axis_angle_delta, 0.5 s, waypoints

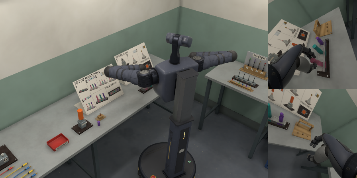R 397 -362 174, 0 -1 -100, 100 0 0, 34, tips 15 23 124, 23 71 126, 6 71 125, -10 40 66, -21 39 60. L 481 -13 114, 1 -4 -100, -76 65 -3, 17, tips 14 -32 124, 24 -63 126, 6 -63 125, -10 -41 56, -22 -41 51. Base. Camera -1287 996 1494, 72 -36 -59, -45 -89 0

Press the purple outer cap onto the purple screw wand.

right position: 0.0 0.0 0.0; thumb: 0.0 0.0 0.0; index: 0.0 0.0 0.0; middle: 0.0 0.0 0.0; ring: 0.0 0.0 0.0; little: 0.0 0.0 0.0
left position: -3.2 7.5 4.3; rotation: -0.60 -0.48 -0.64 0.1; gripper: 3.3; thumb: 0.1 0.9 0.0; index: 0.0 -0.8 0.0; middle: 0.0 -0.7 0.0; ring: 0.0 0.1 0.5; little: 0.1 0.2 0.5
base: 0.0 0.0 0.0
